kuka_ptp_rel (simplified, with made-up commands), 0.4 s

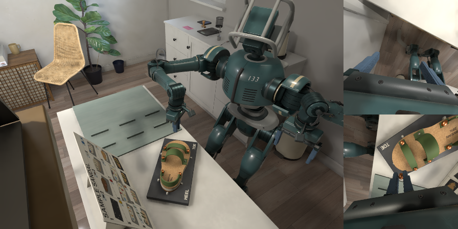R joints 89 33 -81 106 -89 98 141, 428 -104 162, 0 0 -100, 93 37 0, 13. L joints 104 90 -72 135 114 -112 49, 258 343 252, 0 0 -100, 0 -100 0, 110. Torso joints 355. Base. Camera 939 472 876, -50 -59 -63, -75 66 -2

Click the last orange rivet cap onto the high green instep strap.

R: PTP_REL {A1 -1.14, A2 -16.01, A3 -2.66, A4 -14.87, A5 -3.62, A6 -2.30, A7 -11.83}
R: GRIP(7.0)
